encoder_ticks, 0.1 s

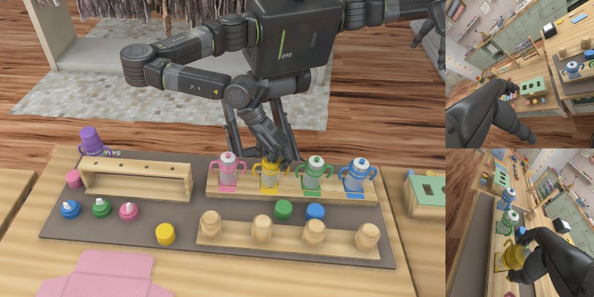R joints 100 73 -94 125 82 -55 16, 428 -229 140, 0 -1 -100, 78 63 -1, 58, tips 15 10 124, 24 83 126, 6 84 126, -10 40 64, -22 39 57. L joints 117 63 -64 126 91 -104 62, 374 244 351, 0 0 -100, -100 0 0, 96, tips 15 12 123, 21 -106 124, 4 -106 125, -13 -107 122, -28 -104 102. Torso joints 232. Base. Camera 1028 -556 855, -67 20 -71, 30 95 -1
3187,2874,983,3466,2979,1428,2231,58,15,10,124,24,83,126,6,84,126,-10,40,64,-22,39,57,3376,2770,1318,3487,3088,870,2749,96,15,12,123,21,-106,124,4,-106,125,-13,-107,122,-28,-104,102,232,0,0,2048

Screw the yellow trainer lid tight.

3161,2857,1011,3370,3211,1420,1830,58,15,10,124,23,83,126,6,83,126,-10,40,65,-21,39,58,3377,2770,1318,3487,3088,870,2749,96,15,12,123,21,-106,124,4,-106,125,-13,-107,122,-28,-104,102,232,0,0,2048
